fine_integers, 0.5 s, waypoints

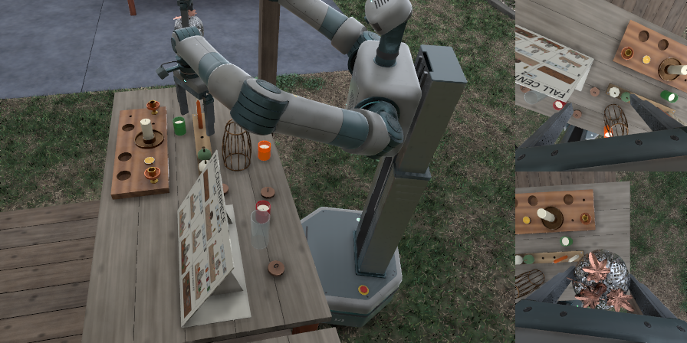R 751 -306 364, 2 0 -100, 10 -99 0, 114. L 601 219 320, 0 -1 -100, 74 -67 0, 128. Base. Camera 307 1183 1065, 8 -71 -70, -99 -12 2
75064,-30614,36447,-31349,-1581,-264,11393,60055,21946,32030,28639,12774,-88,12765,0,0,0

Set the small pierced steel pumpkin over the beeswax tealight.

75370,-30676,36255,-31350,-1581,-229,10394,60380,21920,31936,28651,12777,-120,12765,313,-7956,2429
